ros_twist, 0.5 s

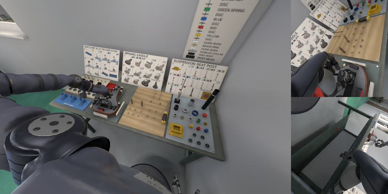R 229 -164 702, 95 -2 -30, -5 98 -22, 96, tips 15 -12 123, 21 106 124, 4 106 125, -13 107 122, -28 104 102. L 343 502 923, -1 0 -100, -87 48 1, 4, tips 17 -33 106, 19 -61 108, 6 -43 72, -10 -41 62, -22 -40 56. Head 32 49. Camera 116 41 1446, 56 35 -75, 52 -85 0

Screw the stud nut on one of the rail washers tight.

right_twist: {linear: {x: 0.000, y: 0.000, z: 0.000}, angular: {x: 0.00, y: 0.00, z: 0.00}}
right_gripper: {position: 0.096}
right_thumb: {thumb_x: 0.000, thumb_y: 0.000, thumb_z: 0.000}
right_index: {index_x: 0.000, index_y: 0.000, index_z: 0.000}
right_middle: {middle_x: 0.000, middle_y: 0.000, middle_z: 0.000}
right_ring: {ring_x: 0.000, ring_y: 0.000, ring_z: 0.000}
right_little: {little_x: 0.000, little_y: 0.000, little_z: 0.000}
left_twist: {linear: {x: -0.003, y: 0.006, z: -0.002}, angular: {x: 0.02, y: 0.01, z: 0.68}}
left_gripper: {position: 0.000}
left_thumb: {thumb_x: 0.000, thumb_y: -0.010, thumb_z: 0.000}
left_index: {index_x: 0.000, index_y: 0.010, index_z: -0.002}
left_middle: {middle_x: 0.000, middle_y: 0.000, middle_z: 0.000}
left_ring: {ring_x: 0.000, ring_y: 0.002, ring_z: 0.004}
left_little: {little_x: 0.002, little_y: 0.001, little_z: 0.007}
head: {pan: 0.00, tilt: 0.00}
